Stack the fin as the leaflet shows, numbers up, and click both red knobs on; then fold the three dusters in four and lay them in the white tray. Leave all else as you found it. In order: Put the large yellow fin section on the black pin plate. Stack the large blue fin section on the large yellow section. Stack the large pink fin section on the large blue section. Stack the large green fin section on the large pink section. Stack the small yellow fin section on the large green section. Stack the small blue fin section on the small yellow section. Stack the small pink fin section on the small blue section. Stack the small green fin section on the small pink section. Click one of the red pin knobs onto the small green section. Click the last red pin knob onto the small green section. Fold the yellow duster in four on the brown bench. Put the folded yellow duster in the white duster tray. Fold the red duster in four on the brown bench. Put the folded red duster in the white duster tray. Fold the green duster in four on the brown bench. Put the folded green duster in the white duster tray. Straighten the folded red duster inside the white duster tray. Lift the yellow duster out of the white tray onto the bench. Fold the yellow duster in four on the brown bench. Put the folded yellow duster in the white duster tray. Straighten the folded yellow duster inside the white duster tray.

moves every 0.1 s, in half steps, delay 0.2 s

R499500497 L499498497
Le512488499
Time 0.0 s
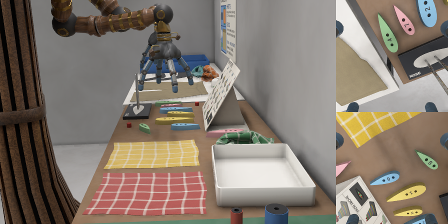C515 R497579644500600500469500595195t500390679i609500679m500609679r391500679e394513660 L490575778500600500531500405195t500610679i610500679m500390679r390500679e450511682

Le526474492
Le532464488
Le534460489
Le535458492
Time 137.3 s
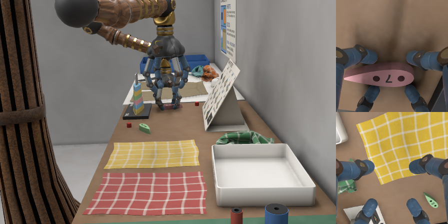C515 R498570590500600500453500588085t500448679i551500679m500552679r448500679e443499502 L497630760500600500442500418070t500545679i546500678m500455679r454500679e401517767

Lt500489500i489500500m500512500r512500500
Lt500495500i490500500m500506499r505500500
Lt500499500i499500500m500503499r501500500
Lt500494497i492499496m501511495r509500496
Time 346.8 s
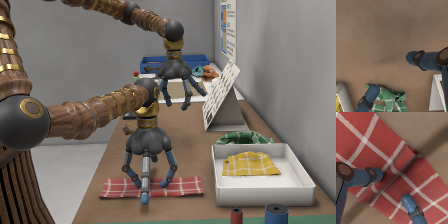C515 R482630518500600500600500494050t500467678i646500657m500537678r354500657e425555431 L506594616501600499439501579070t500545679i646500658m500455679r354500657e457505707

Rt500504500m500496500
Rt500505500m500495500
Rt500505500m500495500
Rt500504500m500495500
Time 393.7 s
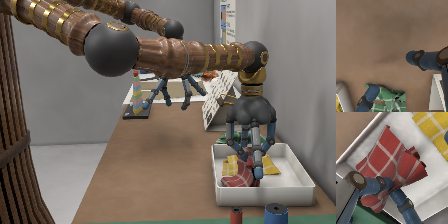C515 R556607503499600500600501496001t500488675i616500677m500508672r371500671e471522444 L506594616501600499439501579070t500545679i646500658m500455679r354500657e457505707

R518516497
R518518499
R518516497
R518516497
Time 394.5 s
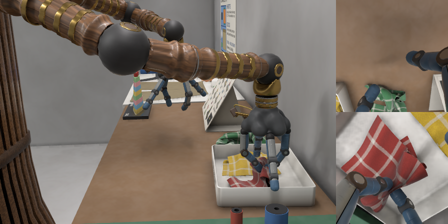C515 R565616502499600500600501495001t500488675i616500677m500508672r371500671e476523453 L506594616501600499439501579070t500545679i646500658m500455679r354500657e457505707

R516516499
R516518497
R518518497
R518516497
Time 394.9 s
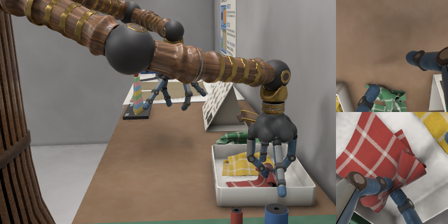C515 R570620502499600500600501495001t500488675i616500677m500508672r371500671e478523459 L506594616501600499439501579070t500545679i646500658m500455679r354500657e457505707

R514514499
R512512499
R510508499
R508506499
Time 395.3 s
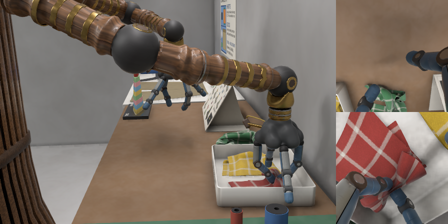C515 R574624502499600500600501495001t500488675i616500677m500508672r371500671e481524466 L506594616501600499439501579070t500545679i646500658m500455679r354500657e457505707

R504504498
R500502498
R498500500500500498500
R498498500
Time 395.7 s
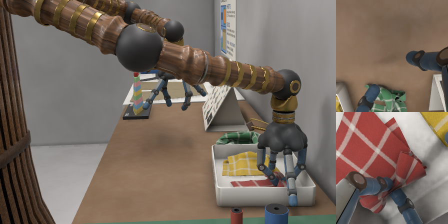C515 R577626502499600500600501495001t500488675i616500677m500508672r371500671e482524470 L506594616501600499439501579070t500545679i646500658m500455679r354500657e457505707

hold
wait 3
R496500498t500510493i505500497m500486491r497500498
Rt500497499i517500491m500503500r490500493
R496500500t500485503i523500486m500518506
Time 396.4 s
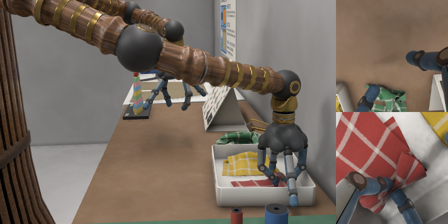C515 R577626502500600500600500495001t500488675i616500677m500508672r371500671e482524470 L506594616501600499439501579070t500545679i646500658m500455679r354500657e457505707

R498500500t500483504i521500486m500522507
Rt500485504i513500490m500519506r495500496
R496498500t500494501i509500492m500509502r495500496
Rt500499500m500503501r495500496
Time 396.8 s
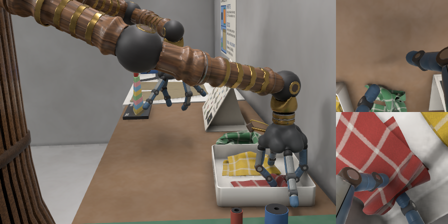C515 R577627502500600500600500495026t500476678i637500665m500521676r364500666e482524470 L506594616501600499439501579070t500545679i646500658m500455679r354500657e457505707

R494498498r495500496
Rm500501501r495500495
Rr495500496
Rr495500496
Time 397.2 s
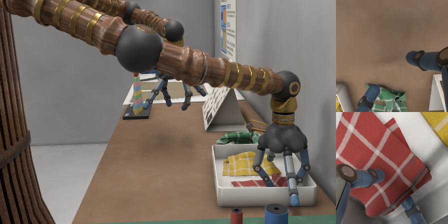C515 R577627502500600500600500495040t500470679i645500658m500530679r359500662e482524470 L506594616501600499439501579070t500545679i646500658m500455679r354500657e457505707

R494498500m500499500
Rr498500498
R494496498r499500499
R496494498
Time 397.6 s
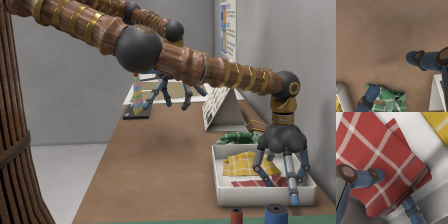C515 R577627502500600500600500495041t500470679i646500657m500530679r355500658e482524470 L506594616501600499439501579070t500545679i646500658m500455679r354500657e457505707

R496490498
R496484498e508488507
R496478498e508484503
R494476500
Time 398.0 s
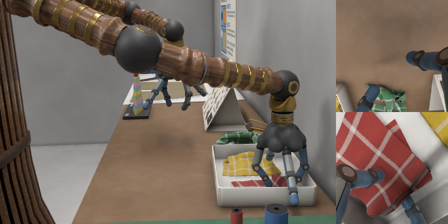C515 R576626502500600500600500495040t500470679i646500657m500530679r354500658e481524469 L506594616501600499439501579070t500545679i646500658m500455679r354500657e457505707

R492474499
R494468500
R492466499
R486468499
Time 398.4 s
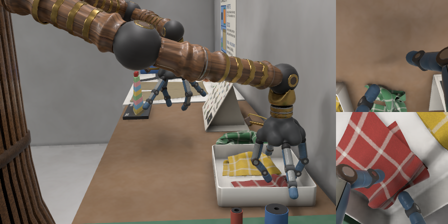C515 R576621502500600500600500495040t500470679i646500657m500530679r354500658e481522465 L506594616501600499439501579070t500545679i646500658m500455679r354500657e457505707

R484472499
R482472499
R482476499
R484480499
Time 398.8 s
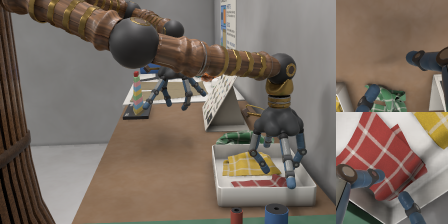C515 R574615502500600500600500495040t500470679i646500657m500530679r354500658e480520460 L506594616501600499439501579070t500545679i646500658m500455679r354500657e457505707

R486484499
R490486499
R494490500
R494492500
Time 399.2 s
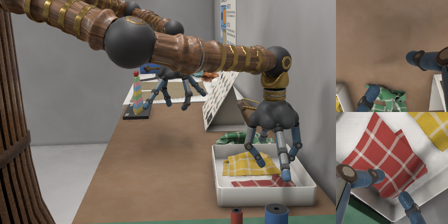C515 R571610502500600500600500495040t500470679i646500657m500530679r354500658e478519455 L506594616501600499439501579070t500545679i646500658m500455679r354500657e457505707

hold
hold
hold
L500500496t500494500m500506500
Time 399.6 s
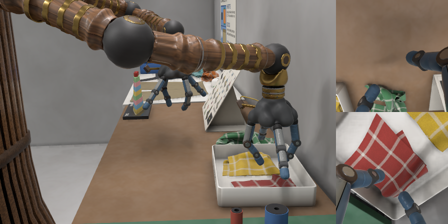C515 R570609502500600500600500495040t500470679i646500657m500530679r354500658e478519454 L506594616501600499439501579070t500545679i646500658m500455679r354500657e457505707

L504502494500498500500t500488500m500511500
L511506489500494500500t500487500m500512500
L517510485502492500500t500497499m500504499
L523514480502488500500t500490496i497500502m500515494r503500502
L530516476500486498500t500497500i500500499m500505500r501500500
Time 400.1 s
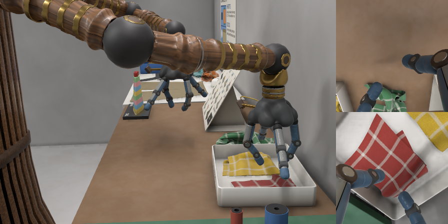C515 R570609502500600500600500495040t500470679i646500657m500530679r354500658e478519455 L508595615500600499437501578051t500535679i646500658m500464679r354500657e458506706

L536518472500484498500t500493498i499500500m500510497r501500501
L540520469500482500500t500487494i494500505m500517491r506500505
L542522467500482500500t500500501i501500499m500500501r499500499
L542522467500482498500t500497499i498500502m500505499r503500502e535518456
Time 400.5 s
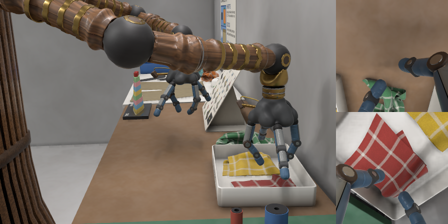C515 R570609502500600500600500495040t500470679i646500657m500530679r354500658e478519455 L515599610500600500429500571036t500528678i644500658m500473677r355500658e463510699

Re509492511 L540522467500482498500t500509505i505500496m500488507r495500496e533518456
R498498500 L540522469500482498500e529520456
L538526470500484498500e527520456
L536530472500486498500t500499500m500499501
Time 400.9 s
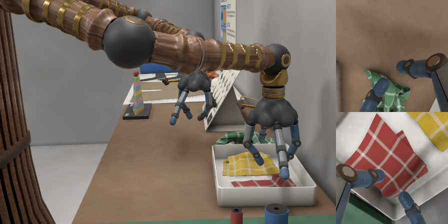C515 R570609502500600500600500495040t500470679i646500657m500530679r354500658e478519454 L525604603499600501420499560026t500524676i643500660m500479675r357500660e471515690

L534534476500490498500t500496498i499500501m500505498r501500501
L532538478500494498500t500498500i500500501m500502500r501500500
L525538482t500497499i499500501m500505498r501500501
L519534487498498498500t500494498i495500504m500509496r504500503
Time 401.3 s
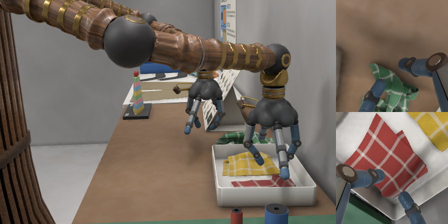C515 R570609502500600500600500495040t500470679i646500657m500530679r354500658e478519454 L534611597499600501414499551035t500527678i646500657m500473678r354500658e476519681

L513530491t500501501i500500499m500499501r496500496
L511524493500500498500i504500496r497500497e510506477
L506514494t500504502i503500497
L502506496i503500497
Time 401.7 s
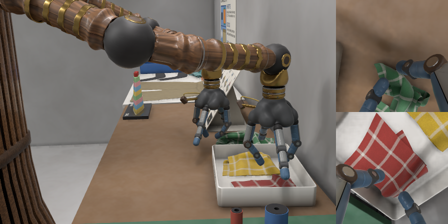C515 R570609502500600500600500495040t500470679i646500657m500530679r354500658e478519454 L539620593499600500413499549024t500523677i640500663m500479676r358500661e477524674

L500502498i503500497
Li503500497
hold
hold
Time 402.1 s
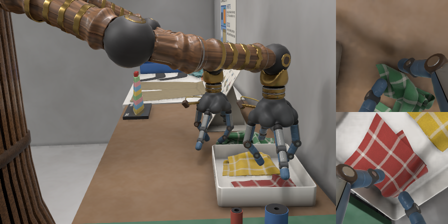C515 R570609502500600500600500495040t500470679i646500657m500530679r354500658e478519454 L540622592500600501413500549033t500527679i638500664m500474679r354500658e478524672

L498500500i505500496
L498502500i506500495
L498504502
L500508502i505500496
L500512500i505500496
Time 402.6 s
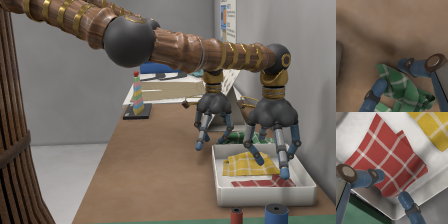C515 R570609502500600500600500495040t500470679i646500657m500530679r354500658e478519454 L540623593500600501413500549033t500527679i639500663m500474679r354500658e478524672

L498512500i505500496
L498514500i504500496
L498516502498500500500
L498514504i503500497
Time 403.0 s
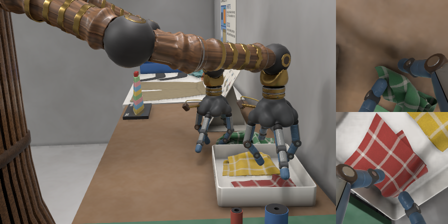C515 R570609502500600500600500495040t500470679i646500657m500530679r354500658e478519454 L540626593500600500413500549033t500527679i644500659m500474679r354500658e478526672

L500510504i503500497
L500508506
L500504506
L500502506i503500497
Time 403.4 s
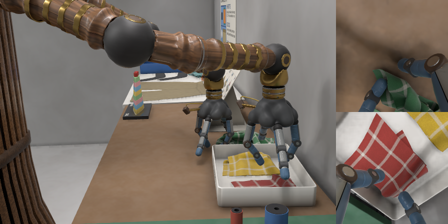C515 R570609502500600500600500495040t500470679i646500657m500530679r354500658e478519454 L540629593500600500413500550033t500527679i642500661m500474679r354500658e477528671

hold
Li503500497
L498498500t500497500i505500496m500503500
Lt500495500m500505500
Lt500495500m500505500
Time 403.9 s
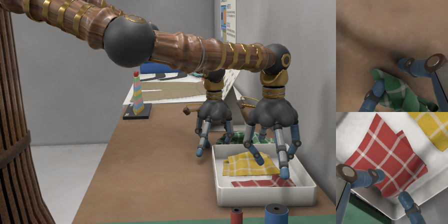C515 R570609502500600500600500495040t500470679i646500657m500530679r354500658e478519454 L541630594500600500413500549033t500527679i641500662m500474679r354500658e477528672

Lt500494500m500505500
Lt500495500m500506500
Lt500494500m500506500
Lt500494500m500506500
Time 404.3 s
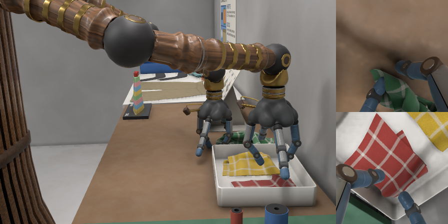C515 R570609502500600500600500495040t500470679i646500657m500530679r354500658e478519454 L541630594500600500413500549021t500520679i644500659m500479679r354500658e477528672

Lt500494500m500506500
Lt500494499m500506499
Lt500494499m500507499
Lt500495500m500506500
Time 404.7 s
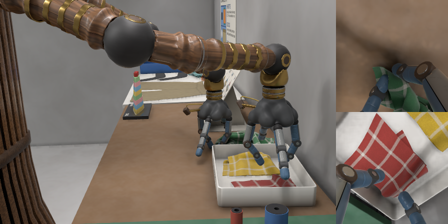C515 R570609502500600500600500495040t500470679i646500657m500530679r354500658e478519454 L541630594500600500413500549007t500513679i644500659m500486680r354500658e477528672

Lt500495500m500506500
Lt500494499m500508500
Lt500493499m500508499
Lt500485492i499500500m500520490r503500503
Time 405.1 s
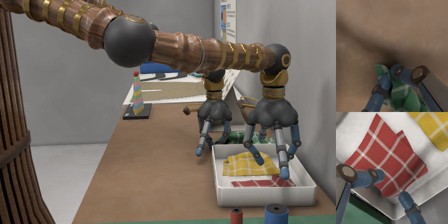C515 R570609502500600500600500495040t500470679i646500657m500530679r354500658e478519454 L541630594500600500413500549001t500510681i644500659m500490681r354500658e477528672

Lt500474484i496500503m500534480r508500506
Lt500468478i493500506m500544470
Li494500505r508500506
Li495500504r508500506
